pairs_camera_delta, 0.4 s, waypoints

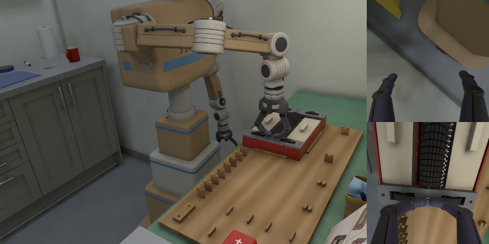R 296 51 1034, 9 90 43, 82 18 -55, 3, tips 0 -10 130, 0 10 131. L 245 173 1779, 16 91 38, -98 19 -4, 126, tips 0 75 146, 0 -74 147. Base. Camera 1409, -9 -90 -43

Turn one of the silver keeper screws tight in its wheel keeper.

R: position x=+1 y=+2 z=+2 rotation rx=+0.0 ry=-0.3 rz=-0.2 grip=+7 thumb thumb_x=+0 thumb_y=-4 thumb_z=+0 index index_x=+0 index_y=+5 index_z=+0 | L: position x=+0 y=+0 z=+0 thumb thumb_x=+0 thumb_y=+0 thumb_z=+0 index index_x=+0 index_y=+0 index_z=+0 | base forward=+0 left=+0 turn_left=+0.0
